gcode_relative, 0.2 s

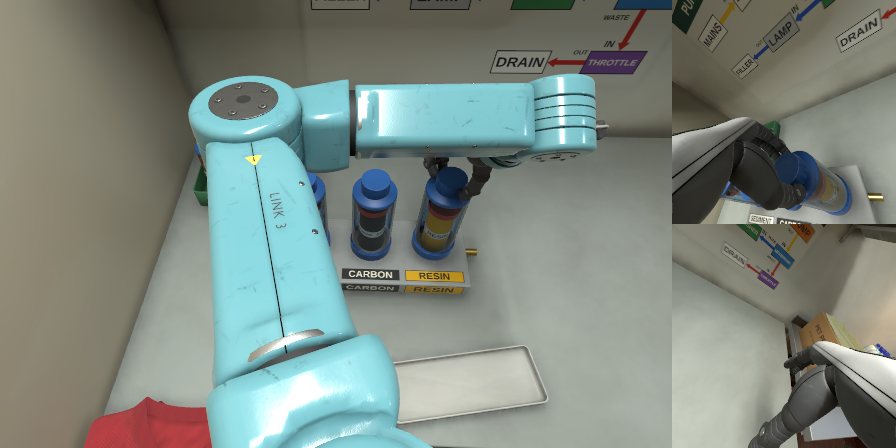R 461 -106 258, 0 0 -100, 100 0 0, 96, tips 15 -12 123, 21 106 124, 4 106 125. L 490 329 222, 1 0 -100, -48 -88 0, 42, tips 16 -18 124, 21 -75 125, 4 -75 125. Base. Camera 71 256 671, 48 32 -82, 53 -85 -2

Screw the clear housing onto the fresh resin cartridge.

T2 G91 G1 X0.4 Y-0.2 Z-0.5 A-0.2 B-0.3 C-7.1 S38.1
T2 M100 (thumb) 0.0 -1.5 0.0
T2 M100 (index) 0.3 -2.7 0.0
T2 M100 (middle) 0.0 1.2 0.0
